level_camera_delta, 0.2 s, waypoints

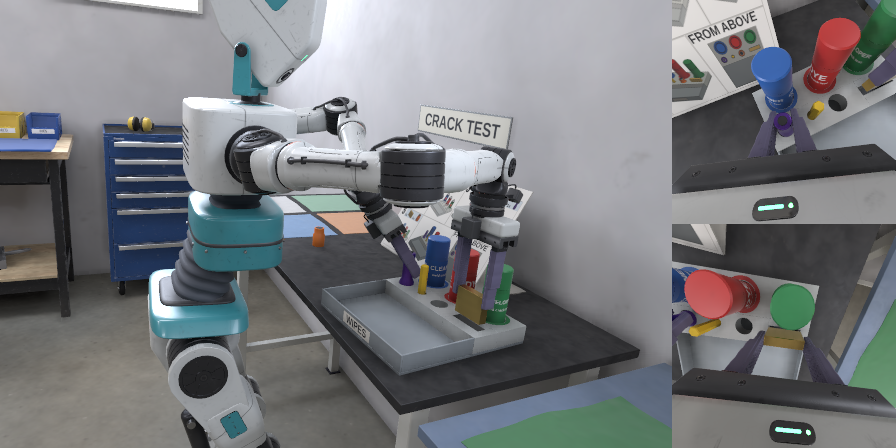R 301 388 915, 0 100 -1, 48 -1 -88, 70. L 213 413 1100, 56 82 10, 18 0 -98, 25. Base. Camera 489, 2 28 96, 100 -8 0

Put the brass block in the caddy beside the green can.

R499504500500500500494 L499500500500500500494 B500500500
